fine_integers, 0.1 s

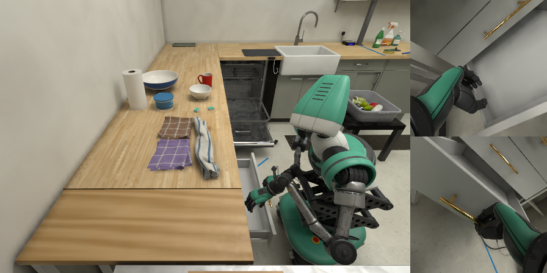R 371 -28 499, 20 1 -98, 98 1 20, 0, tips 15 52 121, 21 61 125, 5 59 124, -12 63 121, -28 70 110. L 504 189 653, -1 0 -100, -100 -1 1, 36, tips 15 -21 124, 21 -72 125, 4 -72 125, -13 -73 122, -27 -75 109. Base. Camera 729 888 1557, 3 -82 -57, -100 -2 -1
37061,-2799,49859,21159,21293,2224,0,1473,5198,12147,2111,6125,12453,459,5942,12367,-1212,6277,12137,-2823,6977,10951,50356,18894,65300,22338,-22040,-72,3585,1504,-2143,12414,2103,-7215,12544,416,-7242,12497,-1267,-7308,12173,-2724,-7510,10923,0,0,0

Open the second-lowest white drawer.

36140,-2712,49917,21231,21363,2098,0,1777,6622,11423,2054,5220,12153,469,5773,12300,-1209,6064,12036,-2802,6760,10934,50310,18897,65359,22344,-22047,-58,3616,1500,-2154,12414,2112,-7275,12529,412,-7261,12483,-1239,-7242,12150,-2720,-7527,10923,2,-1,0
